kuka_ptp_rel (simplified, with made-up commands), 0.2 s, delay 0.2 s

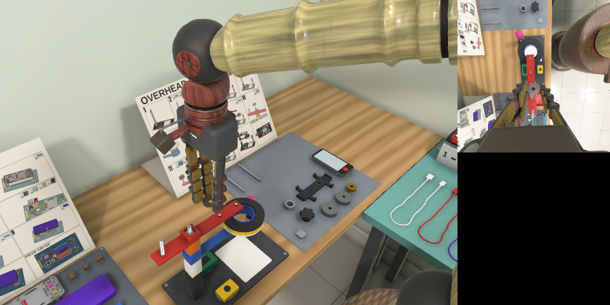R joints -21 -16 21 104 -1 71 111, 410 143 296, 1 -1 -100, -100 -1 -1, 28. Torso joints 63. Base. Camera 32 440 795, 57 -52 -64, -67 -74 0

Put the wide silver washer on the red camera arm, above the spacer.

PTP_REL {A1 -0.75, A2 0.48, A3 0.91, A4 0.54, A5 0.01, A6 -1.95, A7 0.74}
GRIP(19.6)
